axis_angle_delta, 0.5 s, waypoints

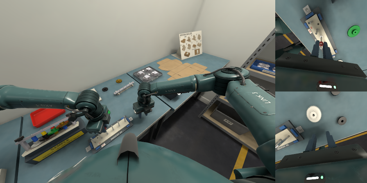R 413 -61 38, -1 0 -100, 39 -92 0, 33. L 320 144 93, 0 0 -100, 99 -11 0, 14. Base. Camera 111 -6 539, 71 -5 -70, -7 -100 0

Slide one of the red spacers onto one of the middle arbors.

right position: 0.0 0.0 0.0; gripper: 3.2
left position: 0.1 0.1 -0.9; rotation: 0.00 0.01 -1.00 5.0; gripper: 0.0
base: 0.0 0.0 0.0
